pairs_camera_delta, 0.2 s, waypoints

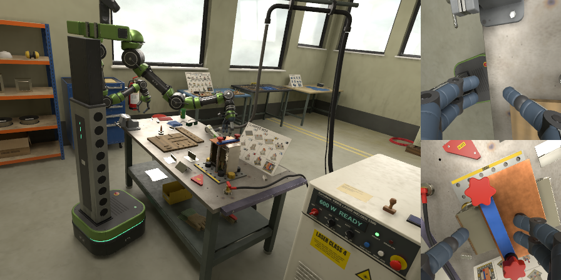R 113 -51 1714, -15 92 36, -33 -39 86, 56, tips 0 -37 145, 12 36 146, -12 36 147. L -605 -256 2270, -36 91 22, 84 20 51, 30, tips 0 24 146, 12 -23 147, -12 -23 147. Base. Camera 1617, 10 -93 -36

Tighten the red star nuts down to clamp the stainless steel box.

R: position x=+28 y=-8 z=+18 rotation rx=+2.2 ry=-20.2 rz=-9.8 grip=+1 thumb thumb_x=+0 thumb_y=+0 thumb_z=+0 index index_x=+0 index_y=+0 index_z=+0 middle middle_x=+0 middle_y=+0 middle_z=+0 | L: position x=+0 y=+0 z=+0 grip=+1 thumb thumb_x=+0 thumb_y=+0 thumb_z=+0 index index_x=+0 index_y=+0 index_z=+0 middle middle_x=+0 middle_y=+0 middle_z=+0
